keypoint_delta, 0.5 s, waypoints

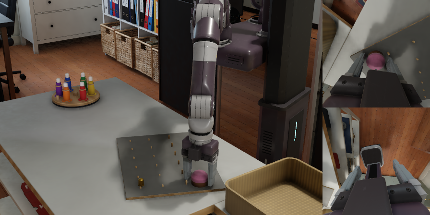R 170 571 2147, 0 100 0, 62 0 78, 94. L 103 760 1252, 0 100 0, -87 0 49, 66. Base. Camera 789, 0 39 92, 100 1 0

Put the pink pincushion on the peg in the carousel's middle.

R500500500500500500500500500 L500500501519499488481499508 B500500500
